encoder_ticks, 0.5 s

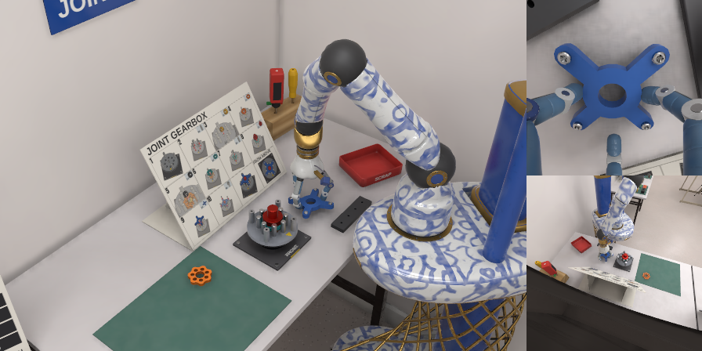R joints 8 36 -46 132 51 34 -80, 281 -240 31, -1 3 -100, 97 -24 -2, 70, tips 0 -45 146, 34 21 146, -39 22 146. Torso joints 580. Base. Camera 663 1025 1148, -16 -77 -62, -98 20 0
2135,2458,1528,3554,2630,2430,1135,70,0,-45,146,34,21,146,-39,22,146,580,0,0,2048

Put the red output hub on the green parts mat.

1829,2375,1297,3531,2491,2566,1543,33,0,-33,145,21,12,144,-27,16,145,581,0,0,2048
